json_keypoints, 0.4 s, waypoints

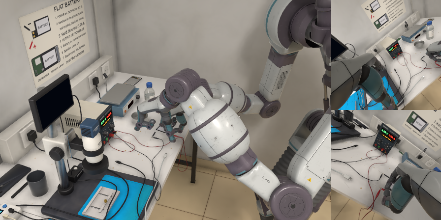R 508 -271 29, 0 0 -100, 83 -56 0, 0, tips 24 47 133, 28 67 135, 9 55 81. L 653 -20 234, 0 0 -100, -73 69 0, 83, tips 21 14 152, 22 -126 154, 8 -54 93. Base. Camera 842 832 872, -22 -82 -53, -97 26 0
{"right": {"points": [508.2, -271.2, 148.7, 499.7, -265.1, 28.7, 516.3, -276.3, 28.7], "thumb": [24.1, 46.8, 133.2], "index": [27.5, 67.1, 135.2], "middle": [8.6, 54.6, 80.9]}, "left": {"points": [652.4, -19.6, 354.0, 614.9, 15.6, 233.8, 690.2, -55.2, 234.1], "thumb": [21.4, 13.8, 151.9], "index": [21.8, -125.6, 154.0], "middle": [8.2, -54.2, 92.9]}, "base": [0.0, 0.0, 0.000]}

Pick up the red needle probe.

{"right": {"points": [508.6, -273.4, 152.7, 500.0, -267.5, 32.7, 516.7, -278.3, 32.6], "thumb": [25.0, 48.7, 131.9], "index": [28.5, 63.1, 133.2], "middle": [8.6, 55.6, 80.9]}, "left": {"points": [650.4, -26.3, 349.9, 613.5, 8.3, 229.8, 687.6, -61.4, 230.0], "thumb": [21.4, 11.8, 152.9], "index": [21.8, -123.6, 155.0], "middle": [8.2, -54.2, 92.8]}, "base": [0.1, 0.1, 0.000]}
